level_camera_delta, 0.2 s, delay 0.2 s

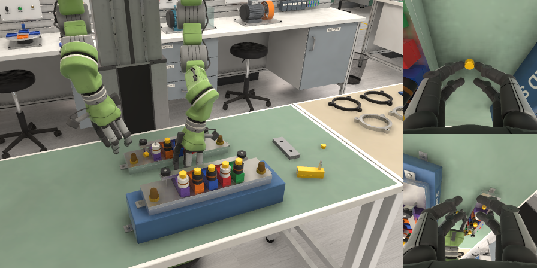R -231 511 795, 18 97 17, -67 0 74, 26, tips 18 -21 147, 18 21 146, -18 21 147, -18 -21 147. L -52 660 865, -22 97 -11, 43 0 -90, 17, tips 18 15 146, 18 -17 146, -18 -18 146, -18 16 147. Base. Camera 680, 0 52 85, 100 0 0

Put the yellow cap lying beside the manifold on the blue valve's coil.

R500500500t500501500i500500500m500500500r500501500 L500501500500500500501t500501500i500499500m500506501r500492500 B500500500
